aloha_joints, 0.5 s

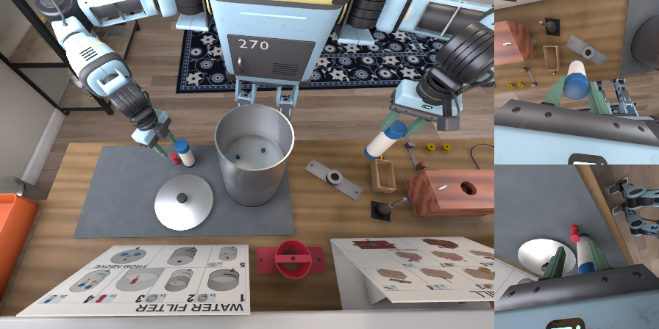R joints 110 70 -106 121 -94 65 -24, 405 -295 108, 6 20 -98, -97 26 -1, 44. L joints 122 70 -83 122 103 -103 41, 382 332 297, 0 0 -100, -22 -98 0, 42. Torso joints 459. Base. Camera 754 14 750, -45 -6 -89, -13 99 0
[2.122, 1.224, -1.448, 2.130, 1.804, -1.800, 0.716, 0.38, 1.923, 1.217, -1.859, 2.116, -1.639, 1.134, -0.417, 0.40, 0.459, 0.000, 0.000, 0.000]

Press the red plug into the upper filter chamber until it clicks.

[2.122, 1.222, -1.448, 2.129, 1.804, -1.801, 0.715, 0.29, 1.889, 1.197, -1.868, 2.098, -1.668, 1.103, -0.410, 0.40, 0.459, 0.000, 0.000, 0.000]
